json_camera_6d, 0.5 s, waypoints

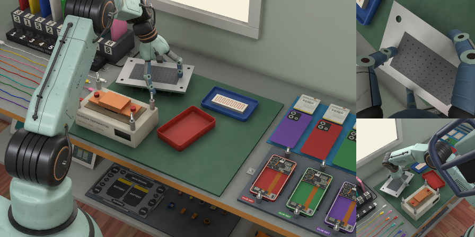R -40 -139 1924, 33 75 58, -91 11 39, 122, tips 0 -48 147, 76 24 145, -76 24 144. Base. Camera 1222, -2 -75 -66
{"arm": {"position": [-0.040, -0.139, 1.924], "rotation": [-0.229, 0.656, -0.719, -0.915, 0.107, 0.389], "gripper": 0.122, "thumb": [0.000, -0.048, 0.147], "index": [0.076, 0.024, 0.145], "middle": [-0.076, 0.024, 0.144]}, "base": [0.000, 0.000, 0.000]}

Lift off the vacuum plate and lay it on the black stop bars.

{"arm": {"position": [-0.041, -0.128, 1.933], "rotation": [-0.229, 0.658, -0.717, -0.917, 0.102, 0.387], "gripper": 0.107, "thumb": [0.000, -0.048, 0.145], "index": [0.050, 0.018, 0.151], "middle": [-0.050, 0.018, 0.150]}, "base": [0.000, 0.000, 0.000]}
